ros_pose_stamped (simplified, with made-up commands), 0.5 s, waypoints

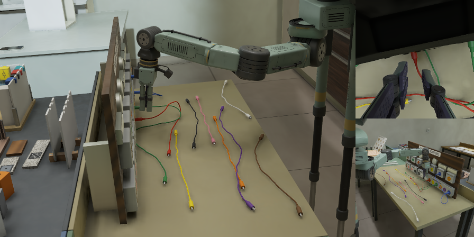R 822 37 106, 14 -3 -99, -22 -98 0, 22. Base. Camera 836 1567 723, -7 -91 -41, -99 11 -7
pose: {position: {x: 0.8224, y: 0.0373, z: 0.1055}, orientation: {x: 0.991, y: -0.110, z: 0.070, w: 0.009}}
gripper: {position: 0.0220}
base: {forward: 0.0000, left: 0.0000, turn_left: 0.000}

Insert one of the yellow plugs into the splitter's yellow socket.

pose: {position: {x: 0.7771, y: 0.0716, z: 0.1174}, orientation: {x: 0.910, y: -0.409, z: 0.058, w: 0.029}}
